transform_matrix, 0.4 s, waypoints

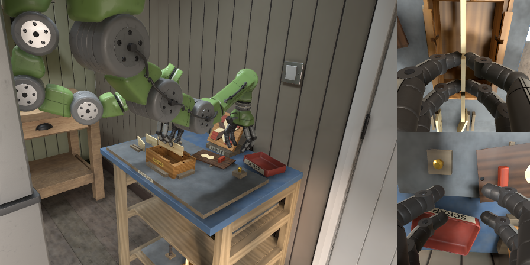R 649 -135 919, 0 0 -100, -3 100 0, 41, tips 18 -29 147, 18 29 147, -18 29 147, -18 -29 147. L 468 65 922, 1 0 -100, -100 6 -1, 0, tips 18 6 146, 18 -9 146, -18 -8 146, -18 7 146. Base. Camera -212 -707 1347, 69 63 -35, 69 -72 5
right matrix: -0.999 -0.032 -0.001 0.649 -0.032 0.999 -0.003 -0.135 0.001 -0.003 -1.000 0.919; gripper: 0.041; thumb: 0.018 -0.029 0.147; index: 0.018 0.029 0.147; middle: -0.018 0.029 0.147; ring: -0.018 -0.029 0.147
left matrix: -0.060 -0.998 0.007 0.468 -0.998 0.060 0.001 0.065 -0.002 -0.007 -1.000 0.922; gripper: 0.000; thumb: 0.018 0.006 0.146; index: 0.018 -0.009 0.146; middle: -0.018 -0.008 0.146; ring: -0.018 0.007 0.146
base: 0.000 0.000 0.000

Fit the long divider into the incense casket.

right matrix: -0.999 -0.033 -0.001 0.650 -0.033 0.999 -0.004 -0.134 0.001 -0.004 -1.000 0.919; gripper: 0.042; thumb: 0.018 -0.029 0.146
left matrix: -0.060 -0.998 0.000 0.463 -0.998 0.060 -0.003 0.060 0.003 0.000 -1.000 0.909; thumb: 0.018 -0.011 0.137; index: 0.018 0.015 0.134; middle: -0.018 0.016 0.133; ring: -0.018 -0.016 0.133
